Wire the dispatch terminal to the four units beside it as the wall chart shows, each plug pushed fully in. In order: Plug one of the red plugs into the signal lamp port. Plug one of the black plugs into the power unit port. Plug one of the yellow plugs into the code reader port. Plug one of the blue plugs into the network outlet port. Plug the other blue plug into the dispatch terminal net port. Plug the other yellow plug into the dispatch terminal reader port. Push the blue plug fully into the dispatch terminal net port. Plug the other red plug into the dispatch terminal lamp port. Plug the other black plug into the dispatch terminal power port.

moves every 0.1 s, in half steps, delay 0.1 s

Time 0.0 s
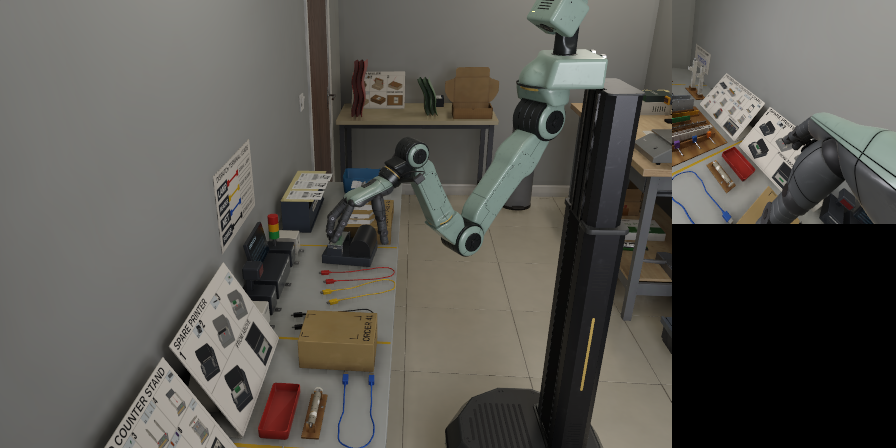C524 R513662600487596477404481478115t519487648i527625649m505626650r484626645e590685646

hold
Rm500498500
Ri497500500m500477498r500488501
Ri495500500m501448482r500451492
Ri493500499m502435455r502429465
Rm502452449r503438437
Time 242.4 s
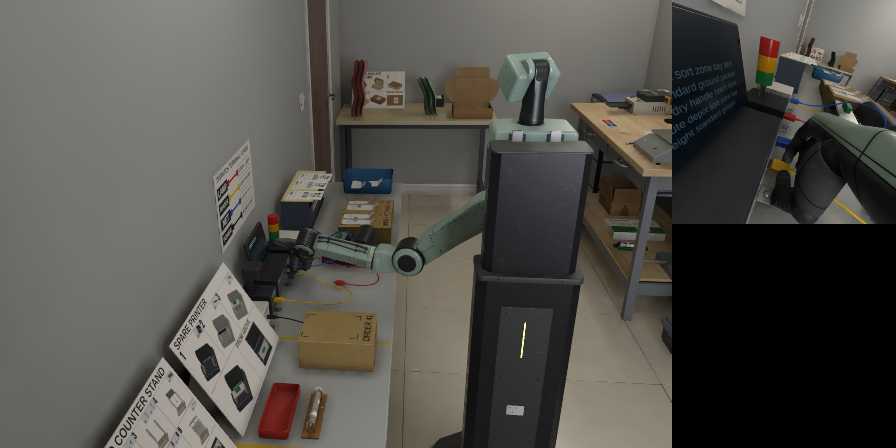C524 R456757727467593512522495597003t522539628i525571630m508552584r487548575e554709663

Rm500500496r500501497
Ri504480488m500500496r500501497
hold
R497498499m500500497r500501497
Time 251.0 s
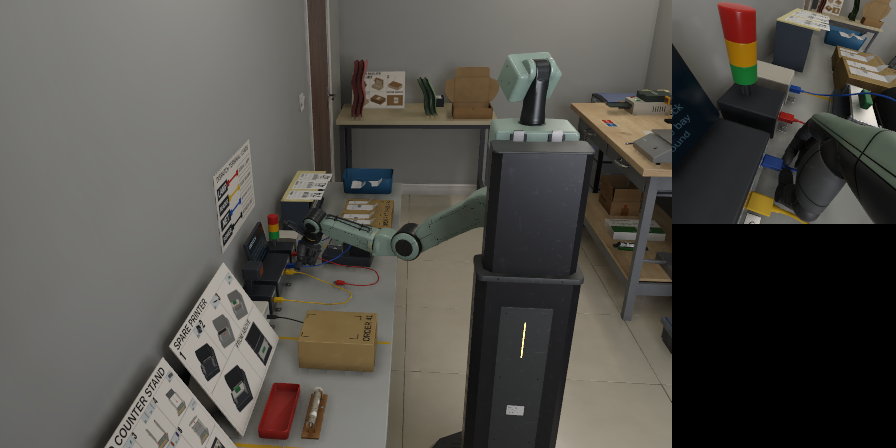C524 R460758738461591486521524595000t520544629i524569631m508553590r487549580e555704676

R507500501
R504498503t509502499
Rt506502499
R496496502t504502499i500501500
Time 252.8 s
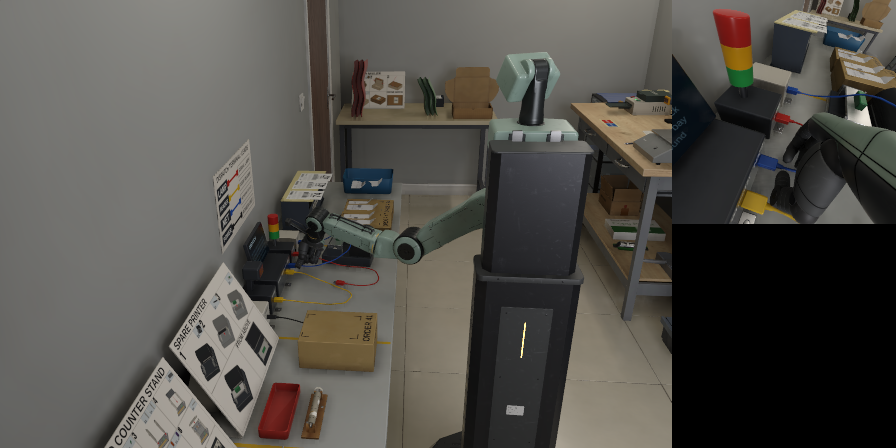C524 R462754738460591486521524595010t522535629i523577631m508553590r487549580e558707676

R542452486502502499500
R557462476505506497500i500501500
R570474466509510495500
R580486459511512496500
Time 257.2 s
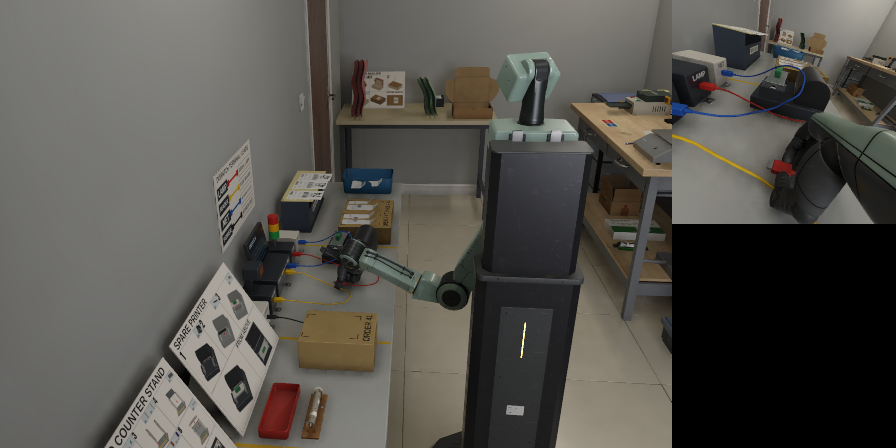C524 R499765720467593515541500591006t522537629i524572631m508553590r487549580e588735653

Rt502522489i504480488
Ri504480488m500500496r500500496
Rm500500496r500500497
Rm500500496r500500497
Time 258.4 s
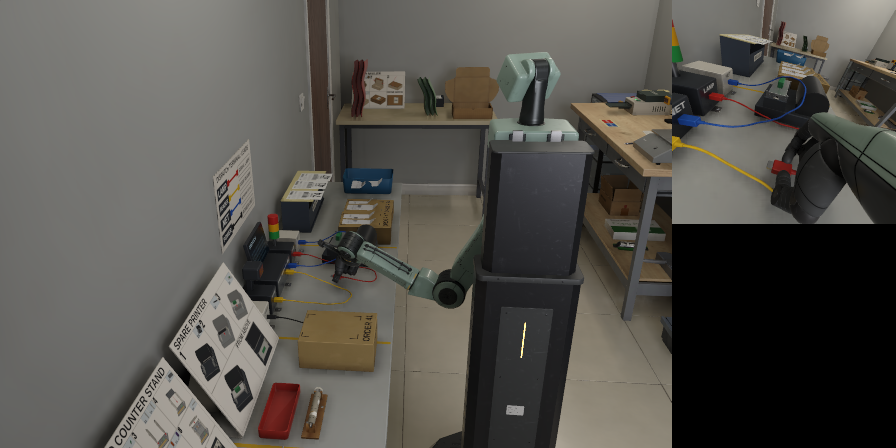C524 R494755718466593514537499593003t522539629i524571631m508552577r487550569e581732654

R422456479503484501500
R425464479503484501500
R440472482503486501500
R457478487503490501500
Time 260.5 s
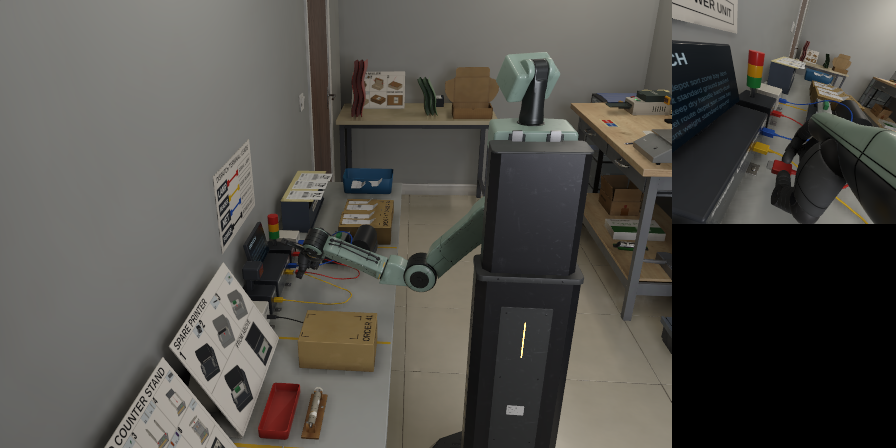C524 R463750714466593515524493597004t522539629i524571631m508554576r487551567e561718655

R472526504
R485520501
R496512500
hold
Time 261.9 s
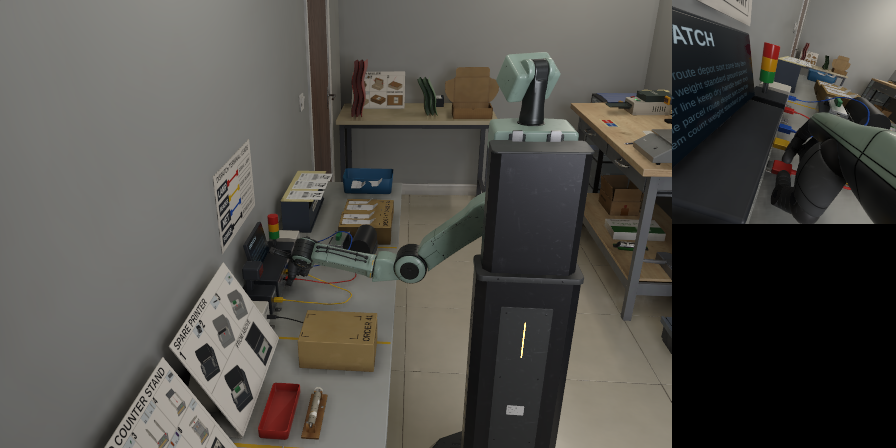C524 R455756715466593517525491596004t522539629i524571631m508554576r487551567e554711656

R496500500
R496498500
R495498498
hold
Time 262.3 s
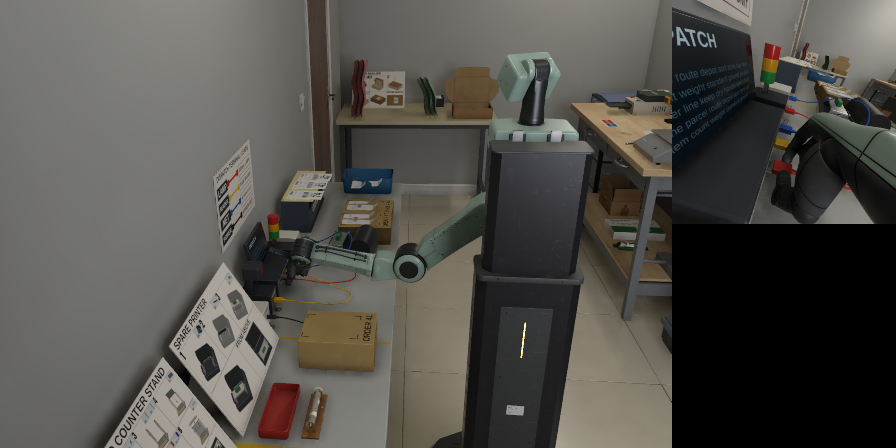C524 R454756715466593517525491596004t521540629i524571631m508554576r487551567e554711656

R496496500
R496498500
R494500501
R494500501
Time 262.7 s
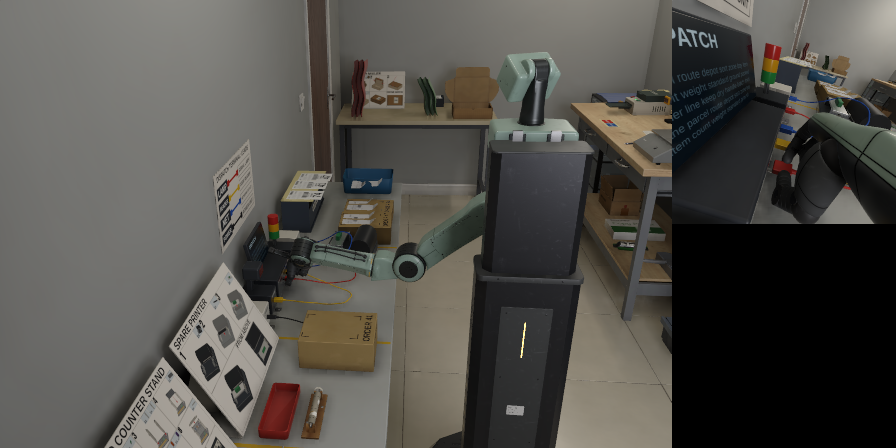C524 R454756715466593517525491596003t521540628i524571631m508554576r487551567e553710656

R494500501
hold
R494500501
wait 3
R489500501
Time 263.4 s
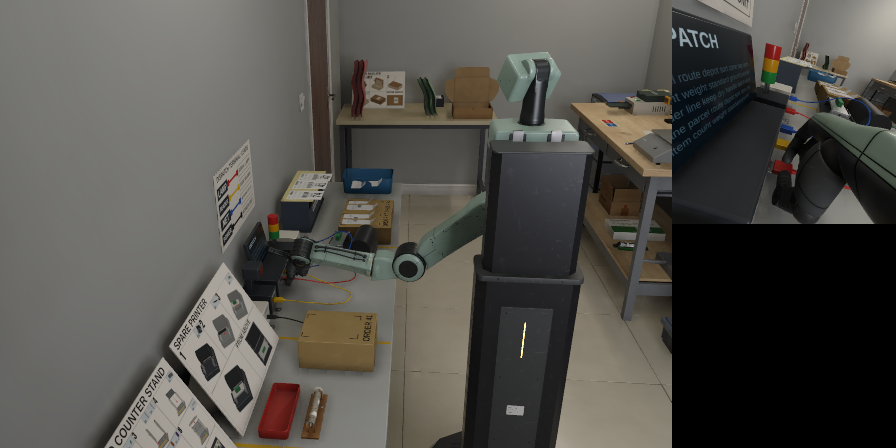C524 R454756715466593517525491596003t521540628i524571631m508554576r487551567e553710656

R485498501
R485500501
R485504501
R485502501
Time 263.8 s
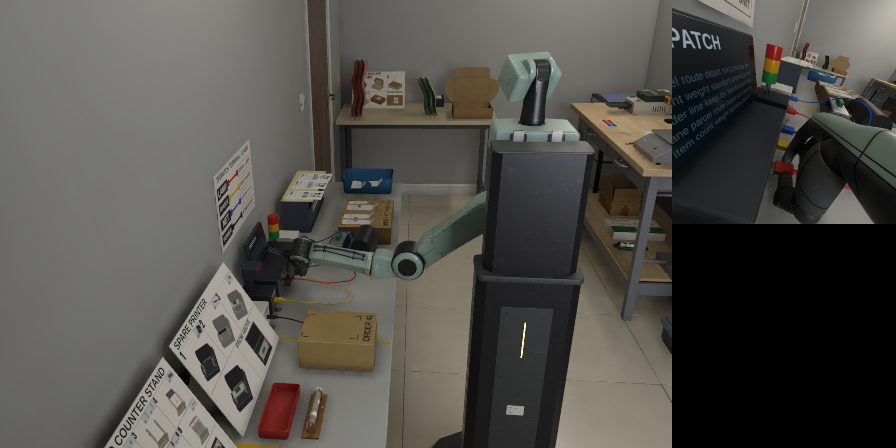C524 R453756715466593517525491596003t519540628i524571631m508554576r487551567e552709656

R485498501
R485500501
R482504501
R482502501
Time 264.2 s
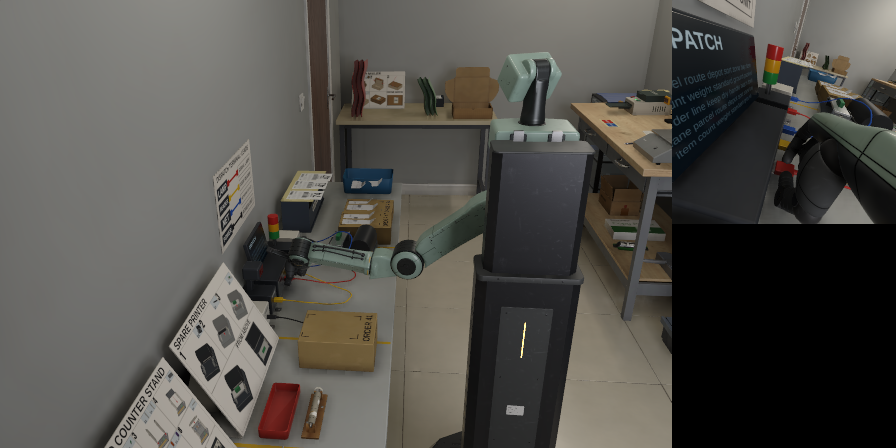C524 R452756716466593517525491596003t518540628i524571631m508554576r487551567e551708656

R482500501
R482500501
R483500502
R487500500
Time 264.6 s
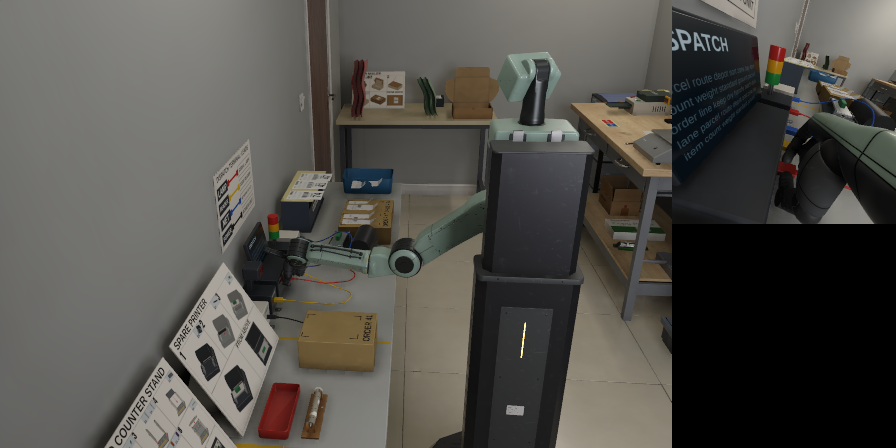C524 R451756716466593517525491596003t517540628i524571632m508554576r487551567e550706656

R489500501
R494502501
R500502500
R503502501
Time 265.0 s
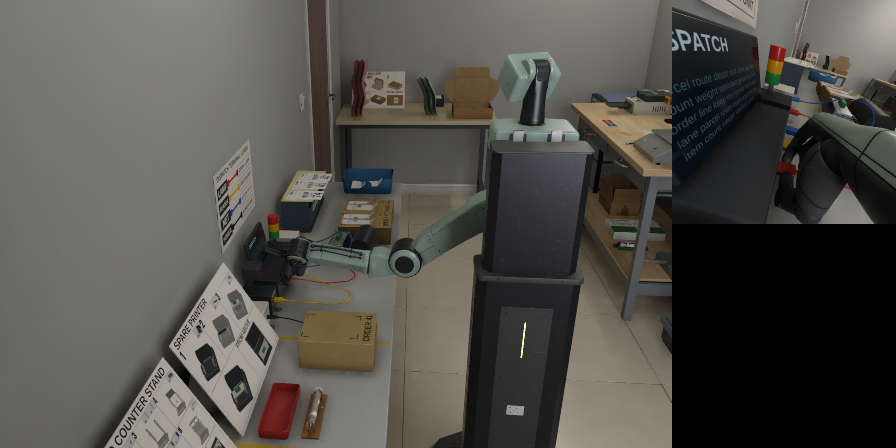C524 R451756716466592517525491596003t518540628i524571632m508554576r487551567e550707656

R504502500
hold
hold
hold
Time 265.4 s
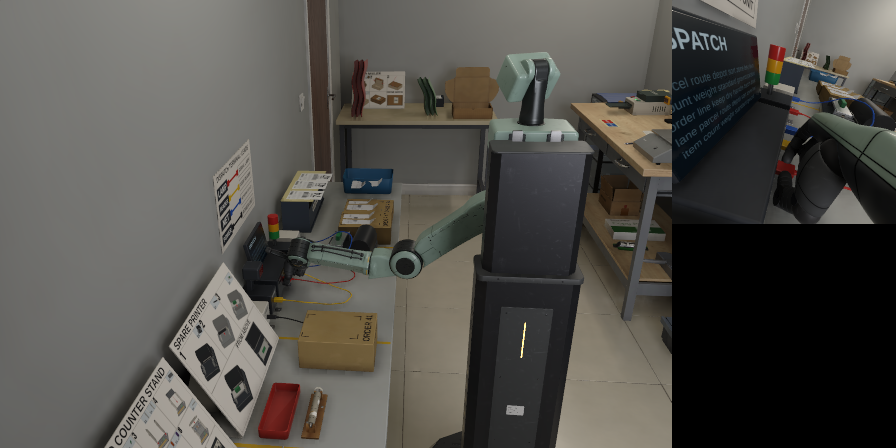C524 R451756715466593517525491597003t519540628i524571631m508554576r487551567e551708656

R502500499t504516492i503483490
R501500497t501506497i501494497
Rt500499500i499500500
R504500498i500501500
R511500499t500499500i500501500
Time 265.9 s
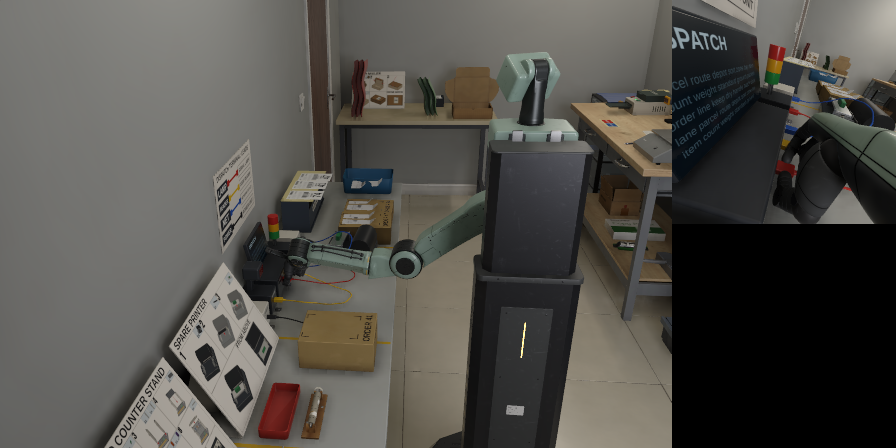C524 R452756715466593517525491597005t519539628i524572632m508554576r487551567e551708656

R519500497t500499500i500501500
R515500499t500499500
Rt500499500
Ri500501499
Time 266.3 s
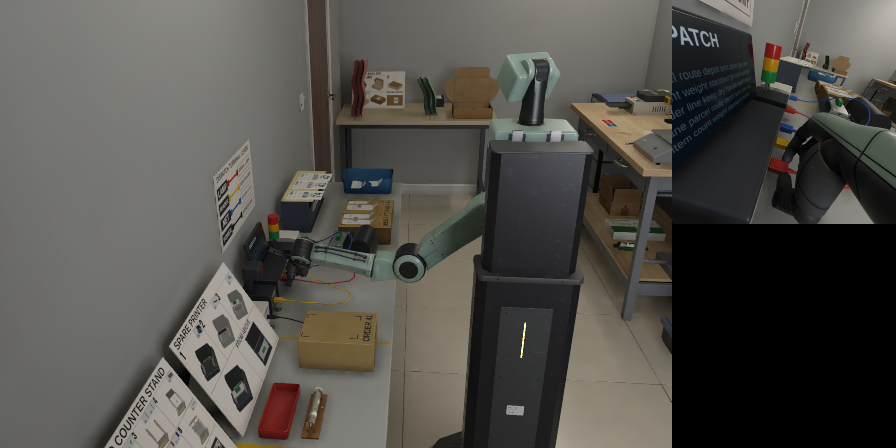C524 R454756715466593517525491597007t520537629i524573632m508554576r487551567e554711656

hold
hold
hold
R506482499t500499500i500503500
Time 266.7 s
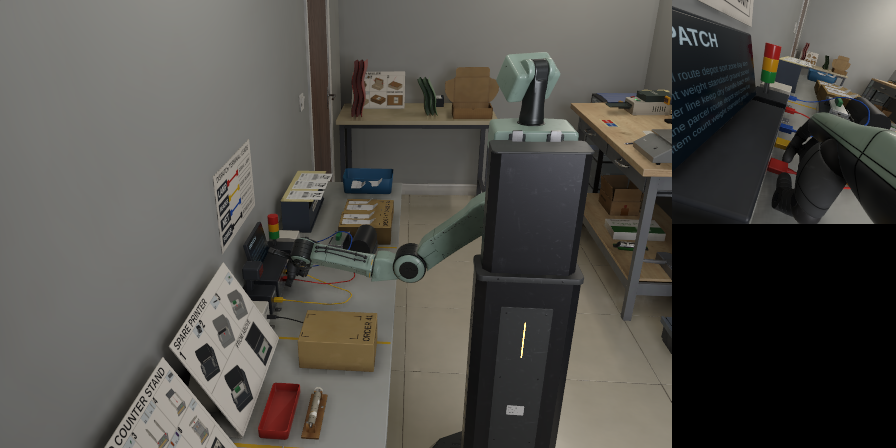C524 R454756715466593517525491597008t520537629i524574631m508554576r487551567e554711656

R511464496t501495500i499508500m500499504r500499504
R525454487499498498500t502496500i499507500m500498508r500499506
R538456477497496499500i499504500m500498509r500499508
R548468462498490501500m500500508r500499507
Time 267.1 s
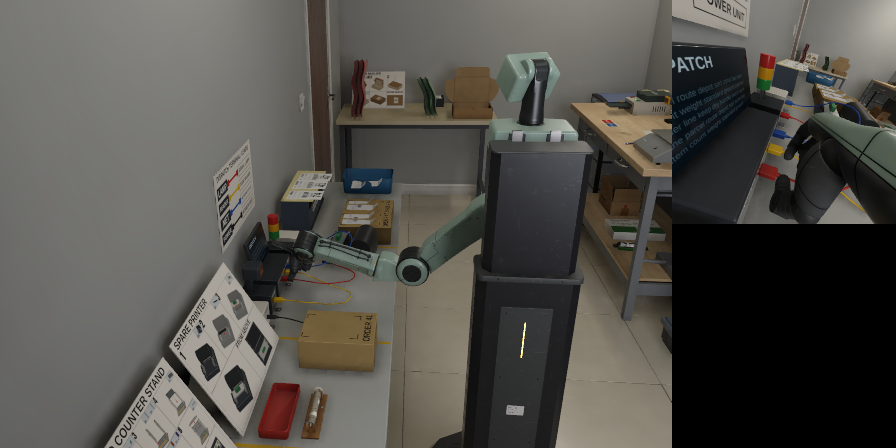C524 R459747712466593516523492597014t521533629i523581631m508552583r487550573e558716654

R555484450497486499500m500500506r500499506
R560496440497482499500t501500500r500499504
R566502430496478500500i500499499
R570508423495476498500
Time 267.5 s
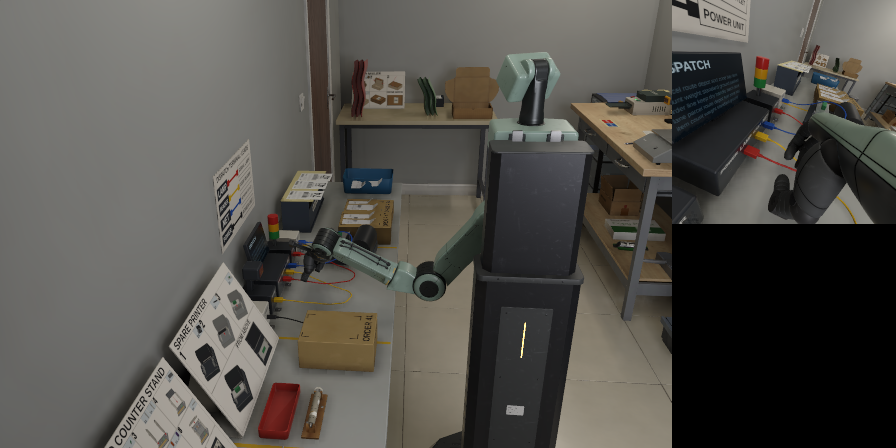C524 R472745699464593509510494599014t522533629i523581631m508552589r487549579e573728649

R570508423495476498500i500499500
R570508423495476498500
R572508422495476498500
R567508427496476497500
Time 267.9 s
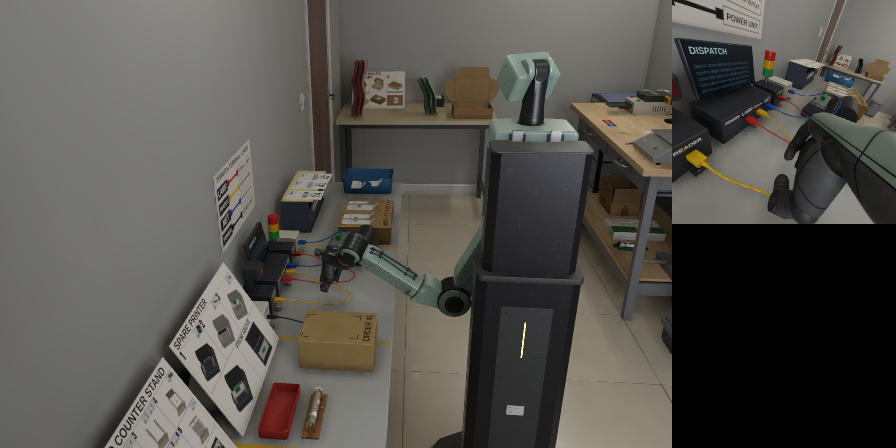C524 R488747682463593500492497600014t522533629i523580631m508552589r487549579e590737643

R559506433496478497500
R546506447495484498500
R532506462496488500500
R520504478497492499500
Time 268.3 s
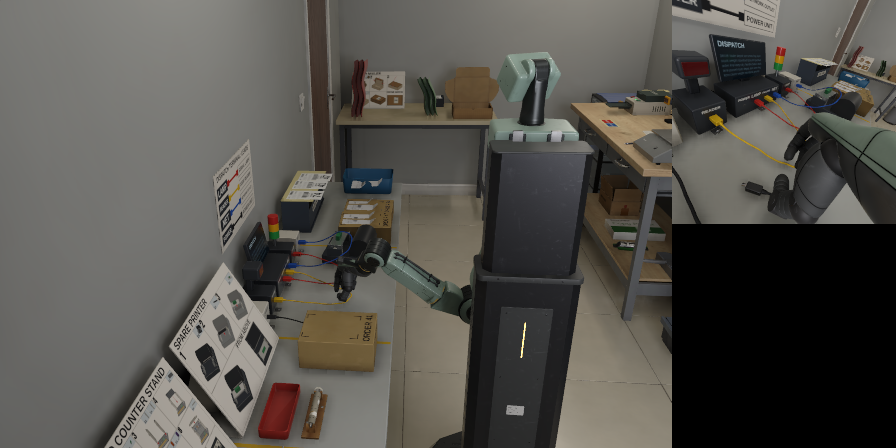C524 R498748670464593493480499598014t522533629i523580631m508552589r487549579e603741640

R509502491499496498500
R501500497
hold
hold
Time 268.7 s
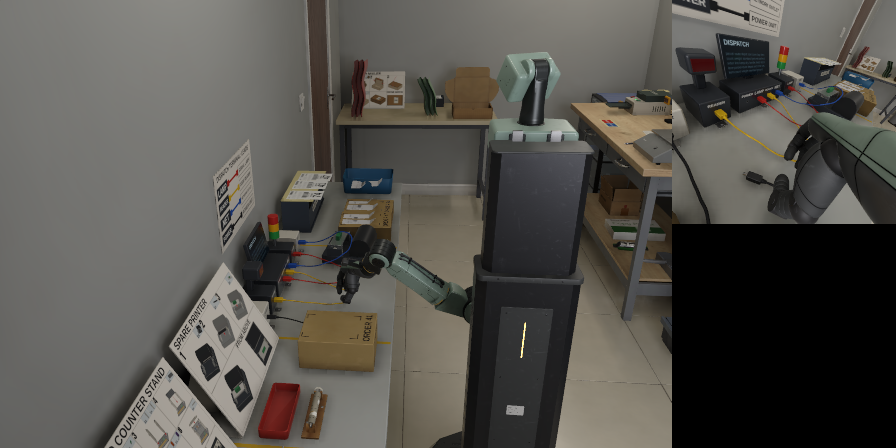C524 R499748668465593492478500598014t522533629i523580631m508552589r487549579e604741640

hold
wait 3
R486518496499502503500
R473536492
R467548490500502504500
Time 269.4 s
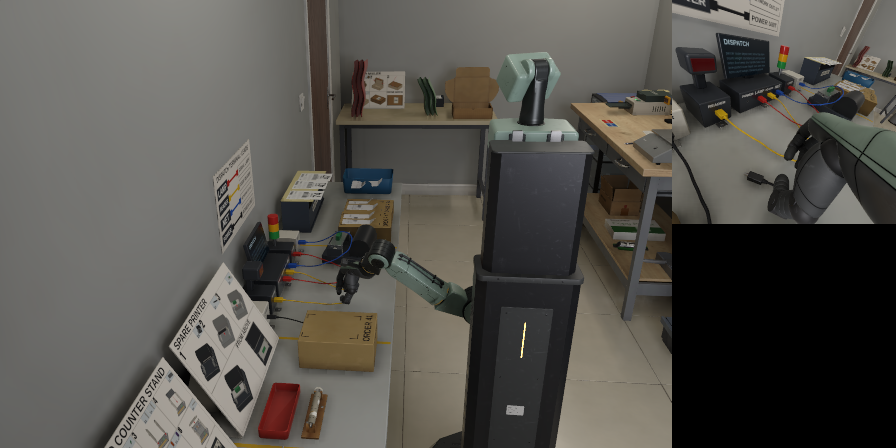C524 R497751668464593492479500598014t522533629i523580631m508552589r487549579e603741640

R466550491498504505500
R474544494498504505500
R484532495
R489528497
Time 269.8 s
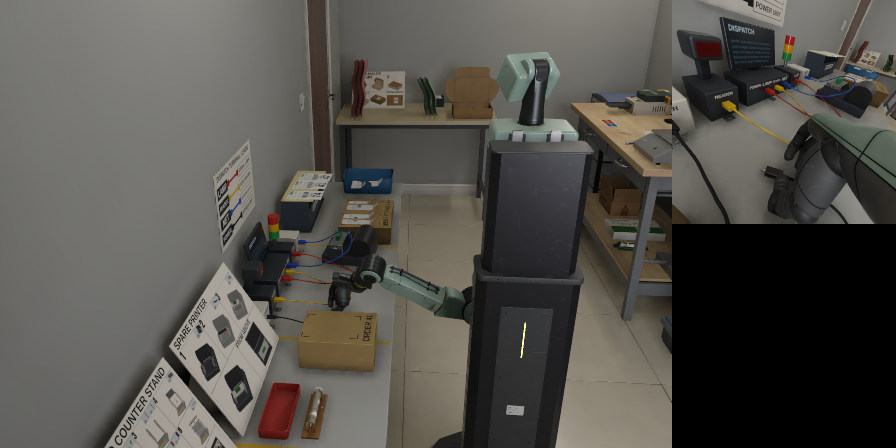C524 R491761666461592492481500598014t522533629i523580631m508552589r487549579e603741639

R492526498
R495514498
hold
R500500500
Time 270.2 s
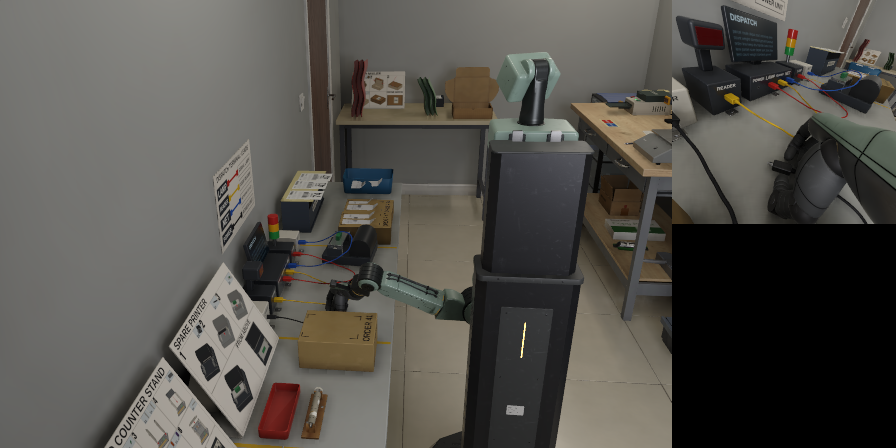C524 R489765666461592492481500598014t522533629i523580631m508552589r487549579e603741639

hold
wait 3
Rt500503500i501496500
Rt500505500i501495500
Ri501495500
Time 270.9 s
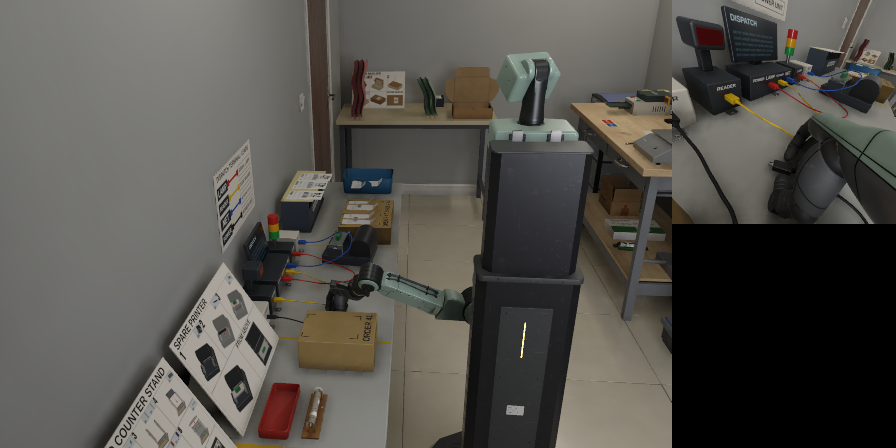C524 R489765666461592492481500598010t522535629i524577631m508552589r487549579e603741639

Ri500495500
Ri500495500
Rt500501500i500495500
Rt500502500i501495500
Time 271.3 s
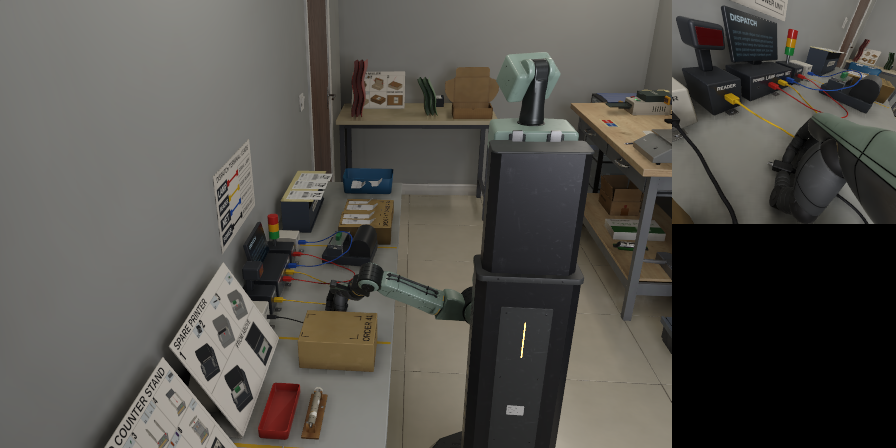C524 R489765666461592492481500598004t522538629i524571631m508552589r487549579e603741639

Rt500503500i501495500
Rt500504500i501495500
Rt500503498i500496497
Rt501511494i502489493m500500497r500500497
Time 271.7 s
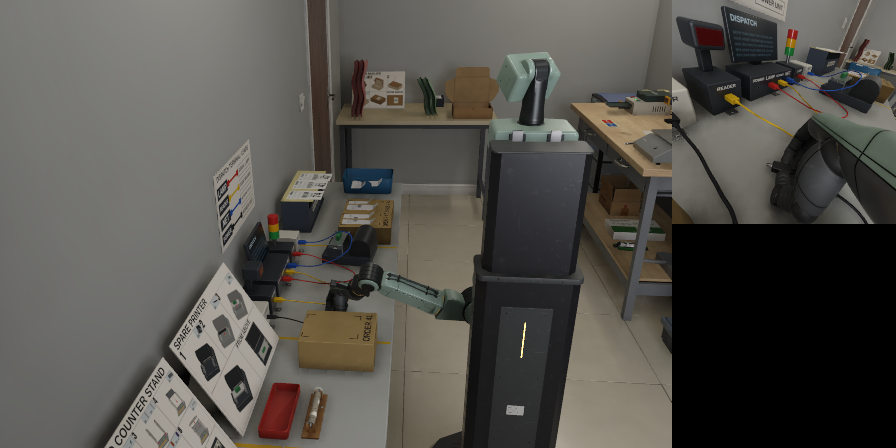C524 R489765666461592492481500598001t522540629i525568632m508552589r487549579e603741639

R500500500t502519489i503483487m500500496
Rt502520489i504482487r500500496
Rt503521489i504480487m500500496r500500497
Rm500500496r500500497
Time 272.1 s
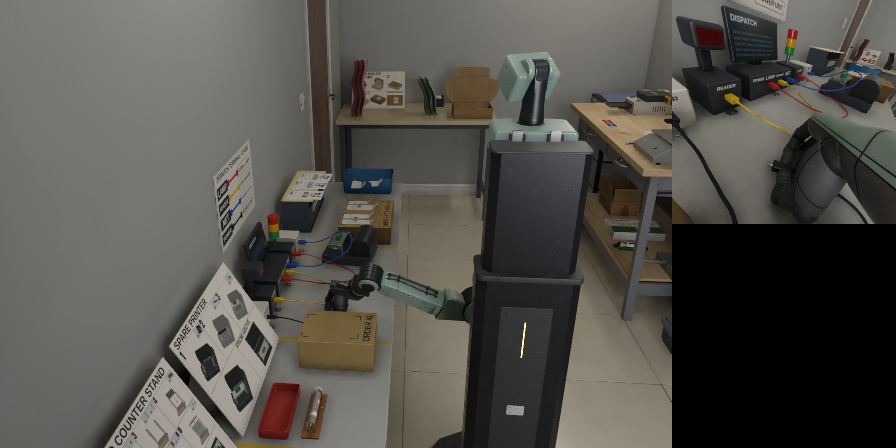C524 R489765666461592492481500598000t522541628i525568631m508552585r487549575e603741639

Rm500500496r500500497
Rm500500496r500501497
R501490502
R499472503m500500496r500501497
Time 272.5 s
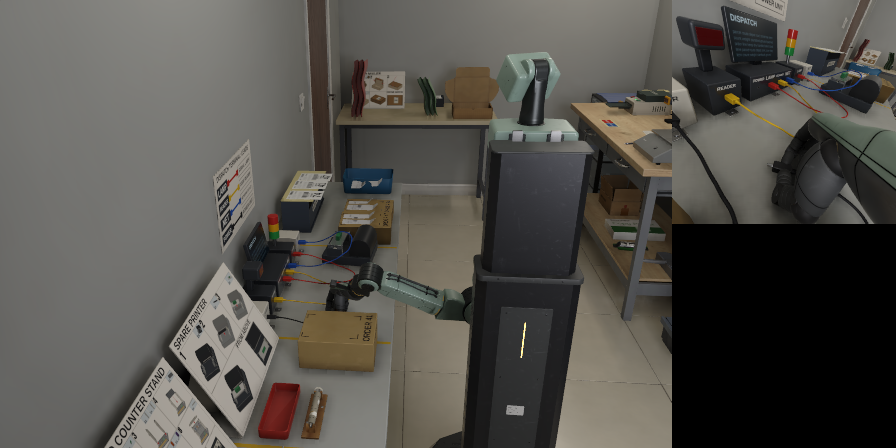C524 R489764666461592492481500598000t522541628i524568631m508552580r487550572e603741639

R493458513500504500500
R484450529502510499500m500501497r500501497
R474450548502518499500
R464458568503524501500
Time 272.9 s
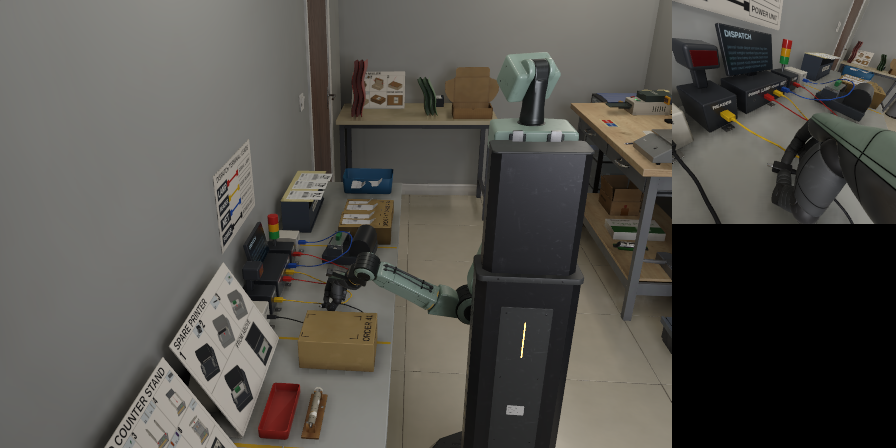C524 R486754672460592496488499599000t522541628i524568631m508553576r487551568e595739641

R459468579503528501500
R457474585503530501500
R459476579503528501500
R462478568504524500500
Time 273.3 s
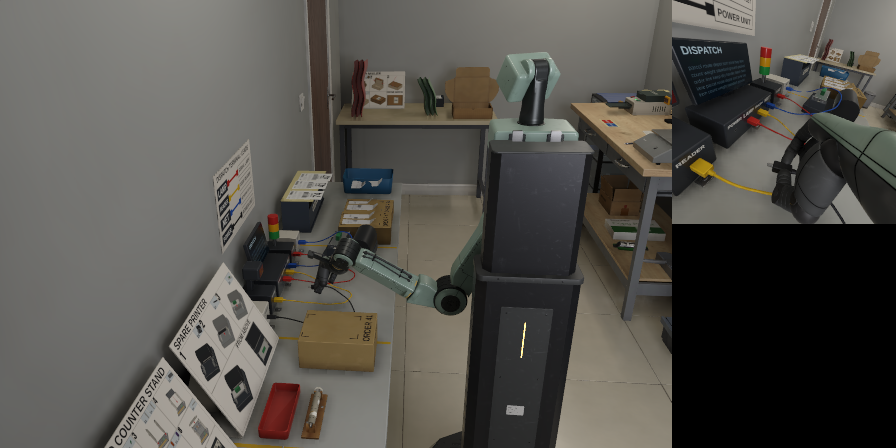C524 R477748690460591506510498600000t522541628i524568631m508553576r487551568e579732645

R469480556504520500500
R478484539502514499500
R488488525500510500500
R496494509501504502500
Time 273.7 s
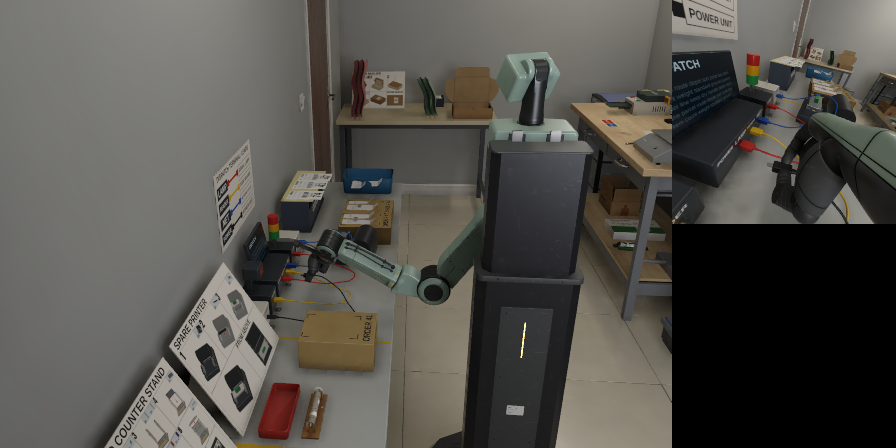C524 R472744700461592511521497598000t522541628i524568631m508553576r487551568e570726649

hold
hold
hold
hold
hold
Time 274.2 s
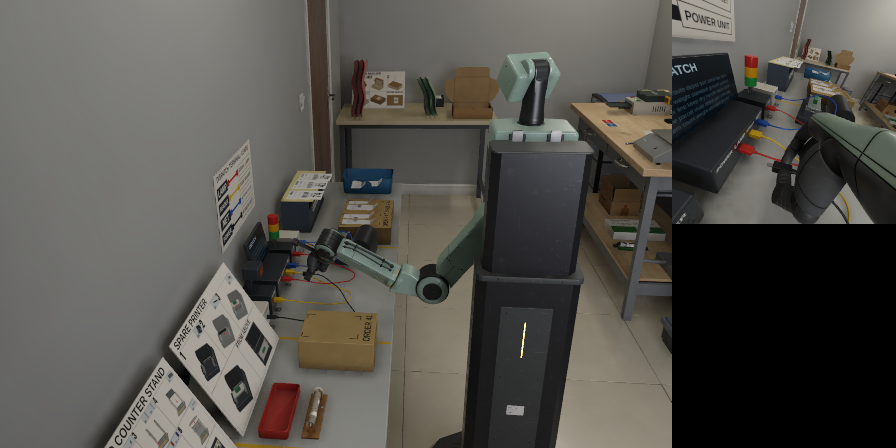C524 R472744700461591512521496598000t522541628i524568631m508553576r487551568e570726649

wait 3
R483514502
R464528506
R454536507499502498500
R449538507
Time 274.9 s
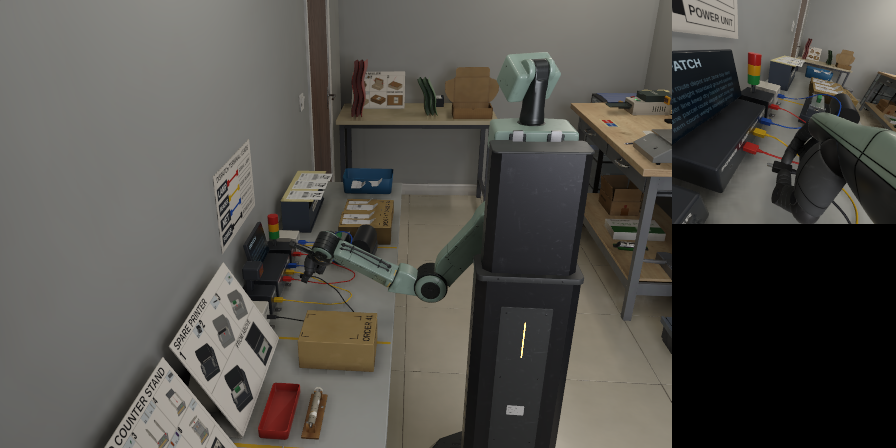C524 R467748701461591512522496598000t522541628i524568631m508553576r487551568e566723650

R452534508
R458528507500502500500
R468520504
R476512502
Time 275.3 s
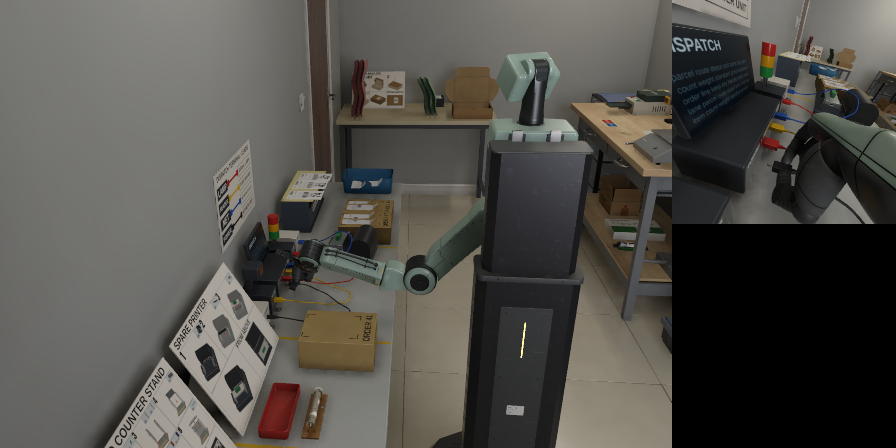C524 R457756703463592512523497597000t522541628i524568631m508553576r487551568e558716651

R488504502
hold
hold
hold
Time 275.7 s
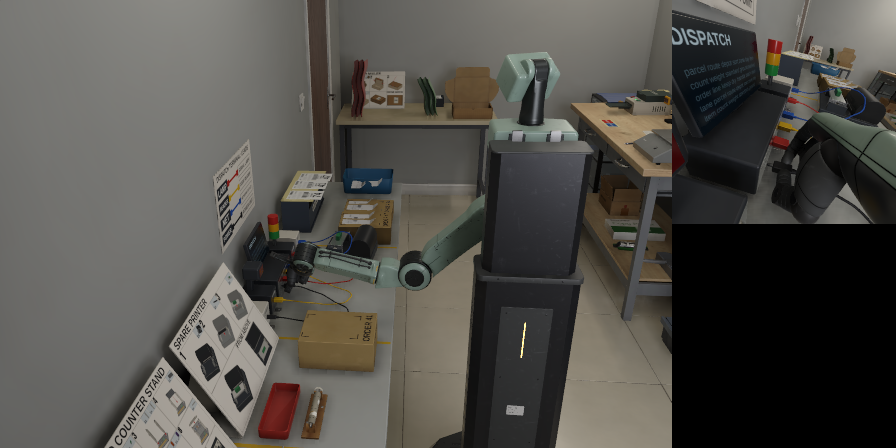C524 R454757703462592512523497597000t522541628i524568631m508553576r487551568e557715651

R500500500
hold
Rt505521490i505479486m500501500r500501499
hold
hold
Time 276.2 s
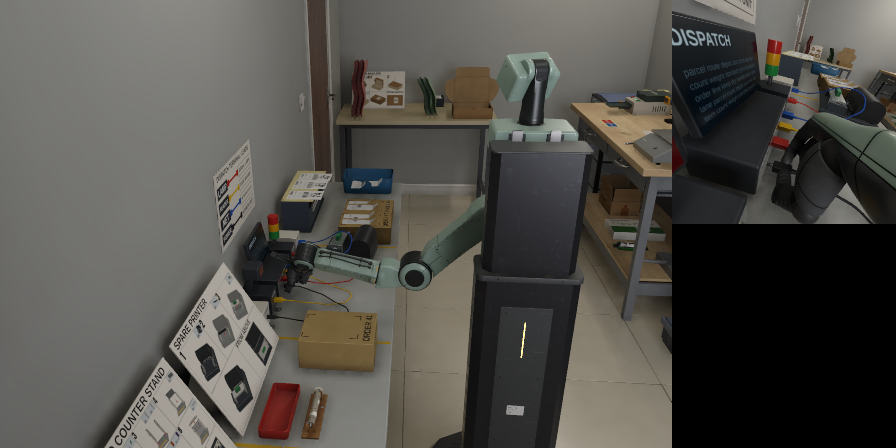C524 R454757703462592512523497597001t522541628i524568631m508554576r487551568e557715651

R497500499502498499500
R496500500
R494500501
R494500501
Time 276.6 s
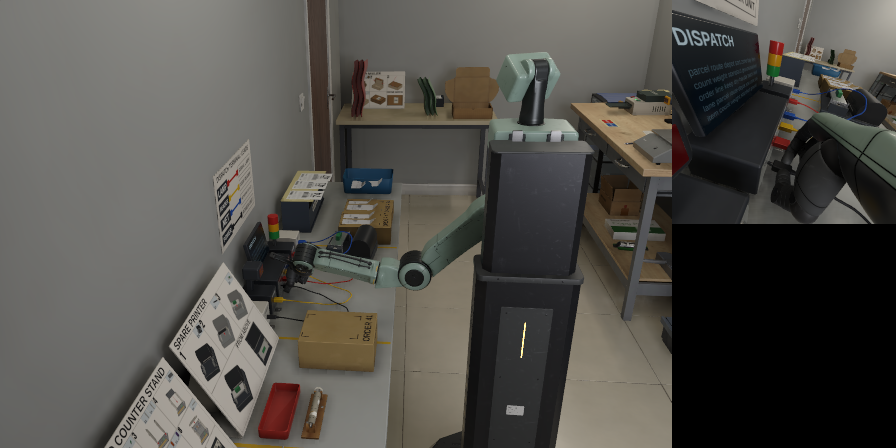C524 R453757703463592513522496597001t523541629i524568631m508554576r487552567e556715651

R496498500
hold
R496498500
R495498498
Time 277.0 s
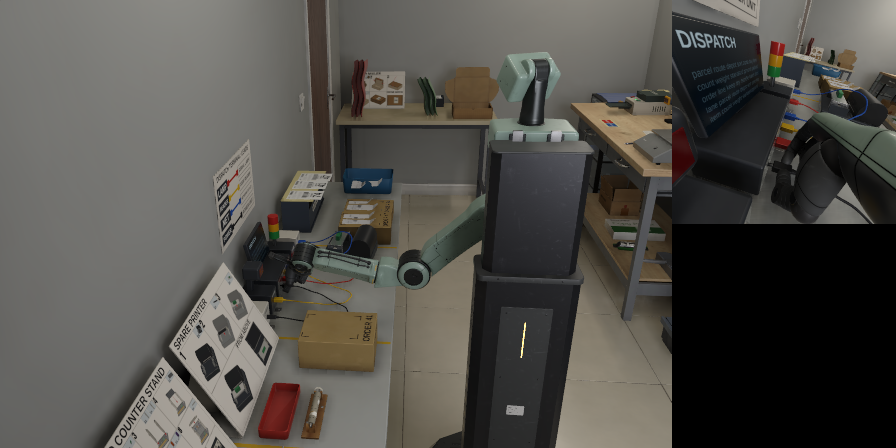C524 R453757703463592513522496597001t522541629i524568631m508554576r487552567e556714651

hold
R496498500
R494498501
R494500501
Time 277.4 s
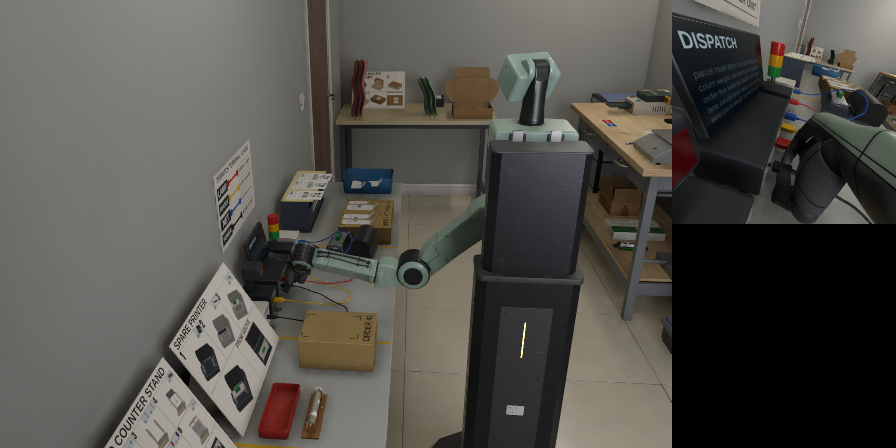C524 R453757703463592513522496597001t522541629i524568631m508554576r487552567e556714651

R494500501
R494500501
R494500501
hold
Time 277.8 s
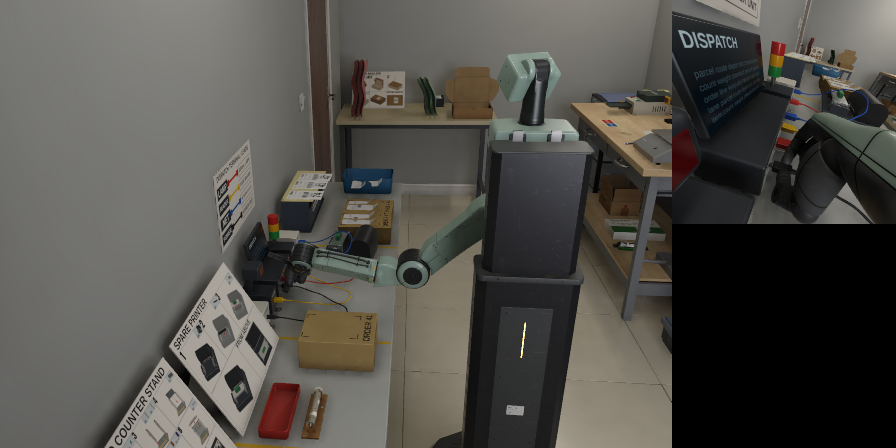C524 R452757703463592513522496597001t522541629i524568631m508554576r487552567e555713651

hold
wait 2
R488500500
R484498500
R482500501
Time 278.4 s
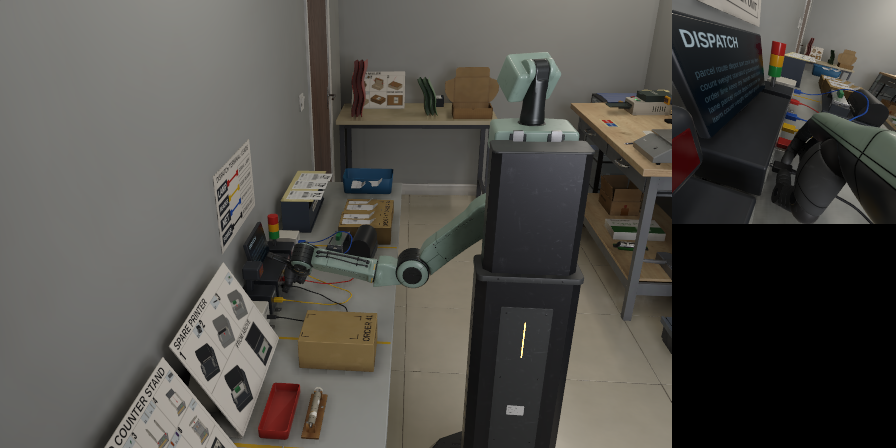C524 R452757703463592513522496597001t521541628i524568631m508554576r487552567e554713651

R485502501
R487500500
R487498500
R487500500
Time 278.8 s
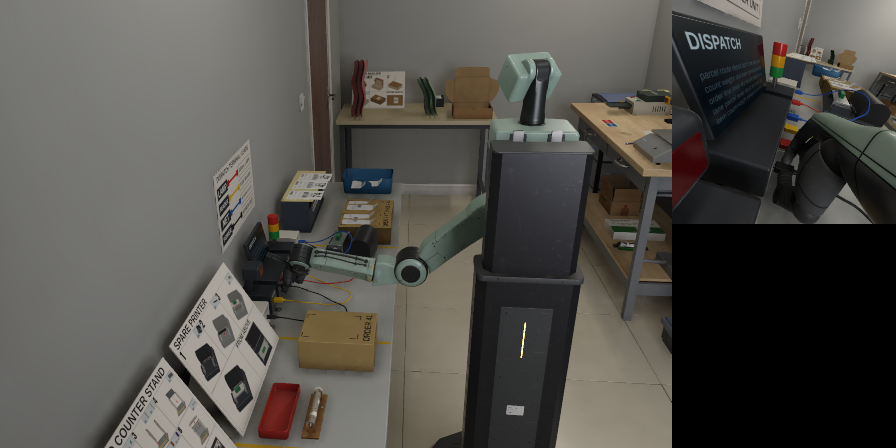C524 R450757703463592513522496597000t520541628i524568631m508554576r487552567e553711651

R488502500
R488500500
R487498500
R485500501
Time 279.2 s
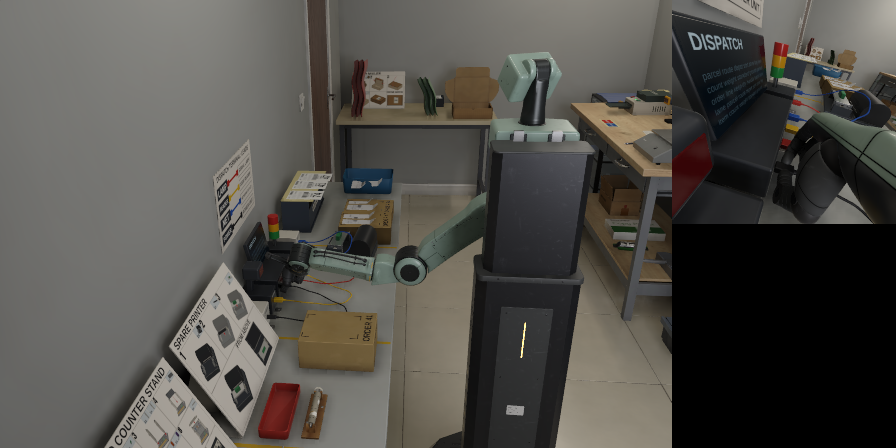C524 R450757703463592513523496597001t520541628i524568631m508554576r487552567e553711651

R482500501
Rt505521488
hold
R489502501
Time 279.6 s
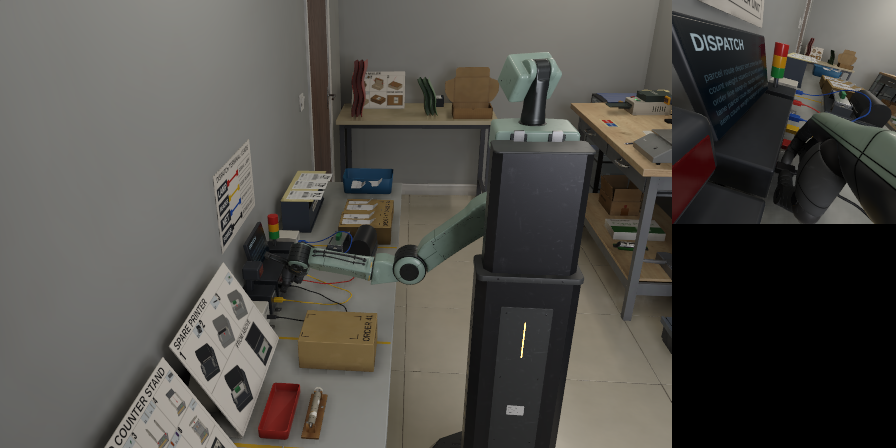C524 R450757703463592513523496597000t519542628i524568631m508554576r487552567e552710651

R496502500
R500502500
R502502499
hold
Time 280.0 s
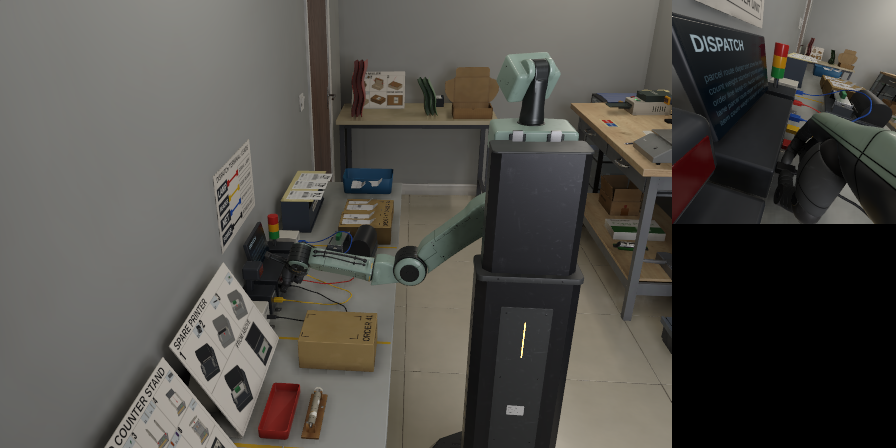C524 R450757703462592513522496597000t519541628i524568631m508554576r487552567e553711651

R502502499
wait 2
Rt502511495i502489494
R501502497t499500500i500499500
Rt500499500i500501500
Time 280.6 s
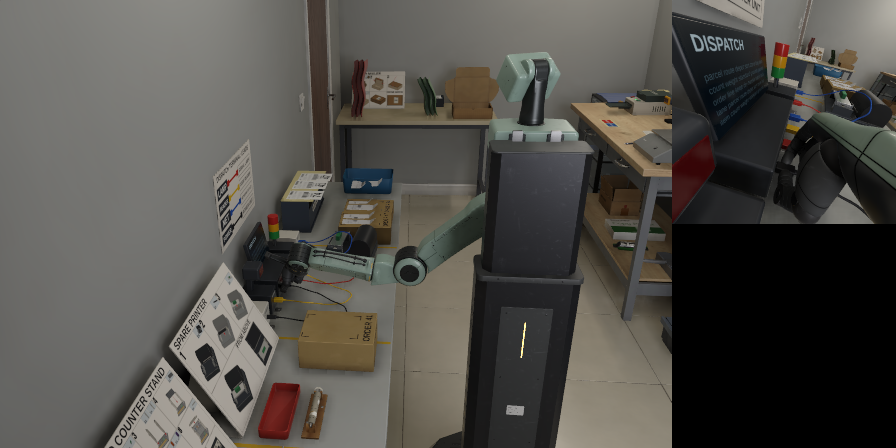C524 R450757703462592513522496597000t519541628i524568632m508554576r487552567e553711651

hold
R508502498t500499500i500501500
R514502497t500498500i500501500
R511500499t500497500i500502500
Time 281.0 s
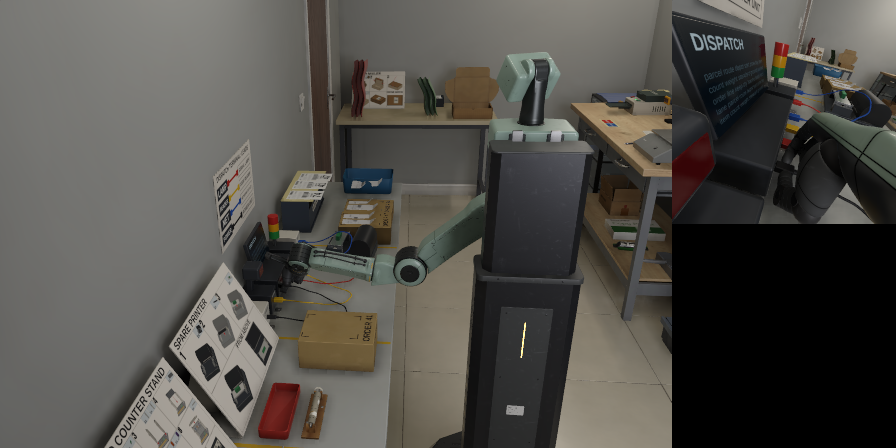C524 R451757703463592512522496597003t519540628i524570632m508554576r487552567e555713651

hold
Rt500499500i499502499
Rt500502500
hold
